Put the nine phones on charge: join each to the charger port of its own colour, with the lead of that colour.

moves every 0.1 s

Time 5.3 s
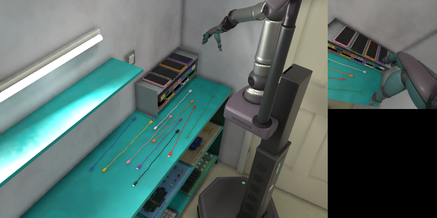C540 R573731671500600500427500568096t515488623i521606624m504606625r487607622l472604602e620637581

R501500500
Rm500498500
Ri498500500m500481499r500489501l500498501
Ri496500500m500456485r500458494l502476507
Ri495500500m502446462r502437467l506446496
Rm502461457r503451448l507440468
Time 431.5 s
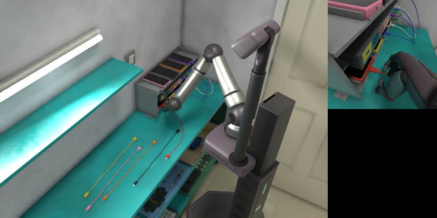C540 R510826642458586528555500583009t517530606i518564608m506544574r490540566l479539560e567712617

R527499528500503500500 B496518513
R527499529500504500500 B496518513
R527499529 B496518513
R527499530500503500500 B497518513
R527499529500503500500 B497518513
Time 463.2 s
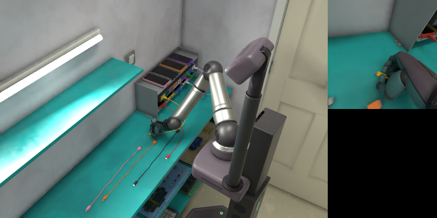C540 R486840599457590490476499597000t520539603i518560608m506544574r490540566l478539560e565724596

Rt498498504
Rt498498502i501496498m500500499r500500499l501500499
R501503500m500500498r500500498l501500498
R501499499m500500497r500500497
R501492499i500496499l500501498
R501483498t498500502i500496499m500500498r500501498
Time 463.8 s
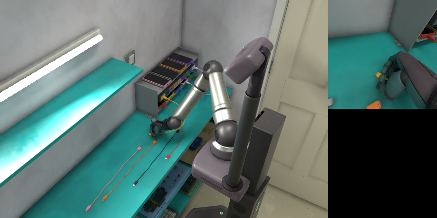C540 R486839599457590490476500597000t519538604i519556607m506544571r490540563l479540557e565723596

R501480498t499501501i501496499m500500498r500501498l500501498
R501484498t500503499i501496498m500500498r500501498
Rt499502502i500498502m500500504r500499504l500499503
R500497500t499502502i499498502
Rt500502501i500498501
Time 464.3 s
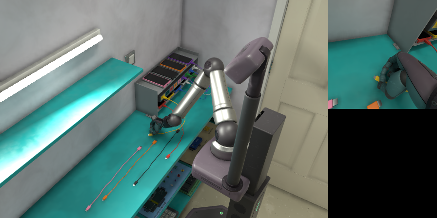C540 R486835599457590489476500597000t517540607i519553608m507543573r490540566l478539559e565718594

Rt501503498i501497498
Rt501508495i502492495m500500498r500500498l501500498
Rm500500497r500500497
Rt500503499i499497499m500500497r500500497l501501497
Rt500501499i498498499m500500497r500500497l501500497
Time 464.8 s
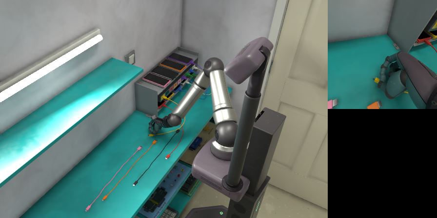C540 R486835599457590490476500597000t517541606i520552608m507544571r490540563l479540557e565718593

Ri498499499m500500497r500500497l500500498
Rm500500497r500501498l500501498
hold
R501500498499501500500t500501499
R501502495497505499500t500499500i500502500m500500502r500500501l500500502
R501503491495507499500t500493500i499508500m500500505r500500502
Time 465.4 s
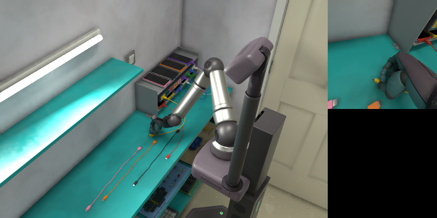C540 R486835599457590489477501597000t517540606i519552608m507544568r490541561l479541555e565718593

R501503490496506499500t500490501i499511500
R502503491497504499500m499500504r500500502l500500502
Rr500500502
R501503497r500500502l500500502
R501506498m500500501r500500502
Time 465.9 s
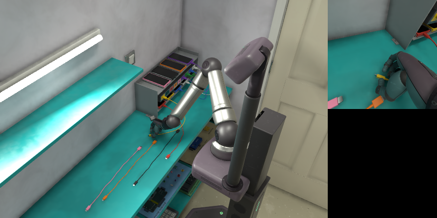C540 R486836596457590488483505598008t517530607i518563608m506543574r490540564l478540558e562718593

R500511499l500499501
R501514499
R501513500
R501509500t500501500l501499501
hold
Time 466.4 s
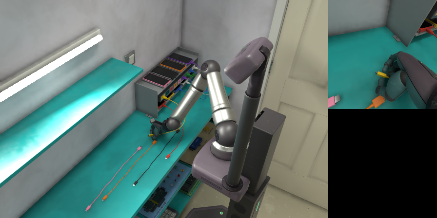C540 R486841596457590488483505598008t517530607i518563608m506543574r490540566l479539559e561722595

hold
Rt500502500i499499501
Rt500504500i500496501
Rt500504500
Rt500503500i500496500
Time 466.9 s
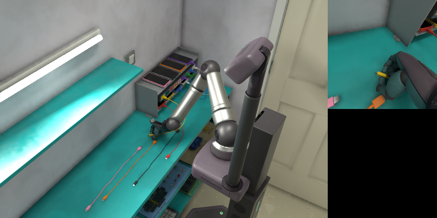C540 R486841596457590488483505598002t517535607i518560608m506543574r490540566l479539560e561722595

Rt500502500i500496500
Ri500496500
Rt500497500i500496501
Rt500498499i500501500
Rt501505497i501496498m500500498r500500499l500501499
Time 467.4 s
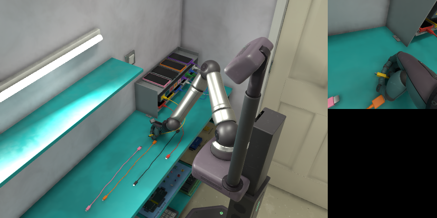C540 R486841596457590488483505598001t517534606i519557608m506543574r490540566l479539560e561723595

Rt502512494i502490494m500500497r500500497l500500497
Rt502514493i503487493m500500497
R501496499t501511495i502490494m500500497r500500497l501500497
R501492499t501512493i502488493m500500497r500500497
R504484501m500500497l501501498
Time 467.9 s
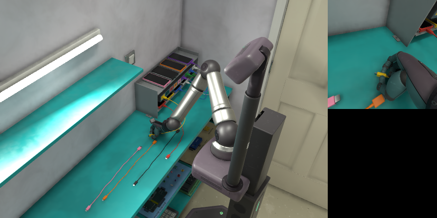C540 R486840596458590488483505598000t518537605i521555607m506543569r491540561l479539556e561722595

R508476503t501507496i501492495m500500497r499500497l500500498
R509477504t500504498i498495497m500500497l500500498
Rt501504498m500500497r500501497l500500498
Rm500500497l500501498
R501498500i501496497r500501498
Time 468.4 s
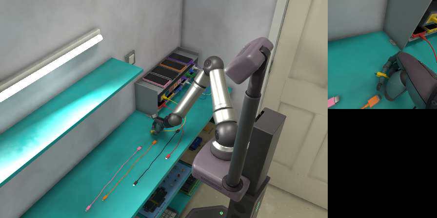C540 R488834597458590488483505598000t518536606i519555607m506544564r490541557l479540552e564715592

Rm500501498r499501498l500501499
Rt500506497i501494497l500501499
hold
Rr500502499l500501499
hold
R504496501499500500500
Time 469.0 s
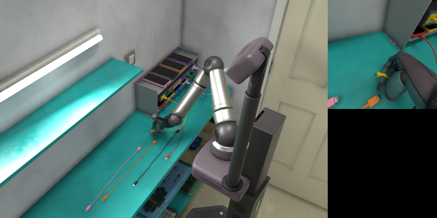C540 R488834597458590488483505598000t517536606i519555607m506545563r490543555l478542551e564715592

R511488505496500499500
R520481509493501499500
R527478512491501498500
R531483514490502498500
R534491515489502498500
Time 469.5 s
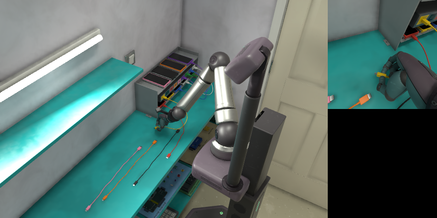C540 R496828600459589481484514598000t517536606i519555607m506544563r490543555l478542551e571705587

R533501514489502499500
R527510511490501499500
R519518508491501499500
R511522504492500498500
R505523502493500498500
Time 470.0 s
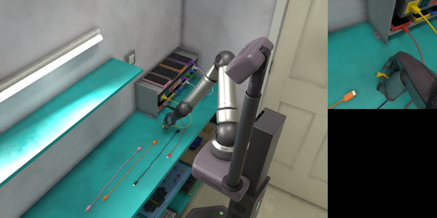C540 R505832604460586469487528595000t517536606i519555607m506544563r490543555l478542551e576705586

R502523500494500499500
R501521499495500499500
hold
hold
hold
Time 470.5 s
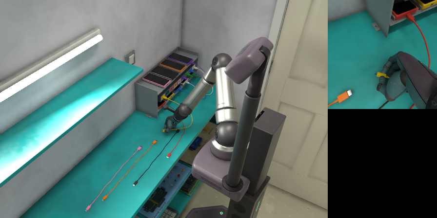C540 R506839604461585464487534593000t517536606i519555607m506545563r490543555l478542551e574710590

hold
Rt501505498i501495497
Rt500502499i500498499
Rt500499500i500501500
Rt500497500i500503500
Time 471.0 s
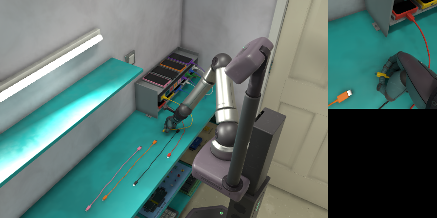C540 R506839604461585464487534593000t517536606i519556608m506544563r490543555l478542551e574710590

hold
Rt500498500
Rt500498500i499505500m500499504r500498504l500499503
R501498500t500494501i499508500m500498507
R501497500i499507500m500499508r500498507l501498506
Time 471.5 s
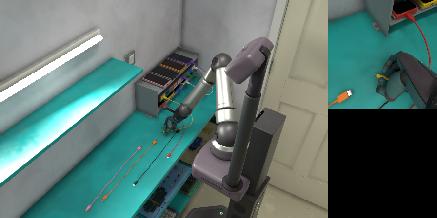C540 R506839604461585464487534593007t517531606i518562607m506543567r490542558l478541553e574710590

Rm500500506r500500504l501499503
R500497499m500501504r500500504l500500503
R501493499505500500500l500500502e510500500
R502486499511500501500m500500502r500499503l501499503e518500500
R507483499517500502500t500501500i500499500m500500501r500500502l500500501e530504502
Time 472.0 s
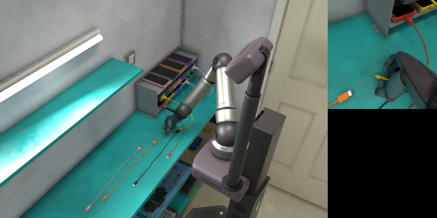C540 R506837604461586467487530594013t517527607i518566608m506543574r490541564l478540558e576709589

R512482499520500503500r500500502l500500501e536508504
R517484499521500504500r500500501e540514505
R519486500520500504500e540517505
R515489500516500504500e530515504
R509494499
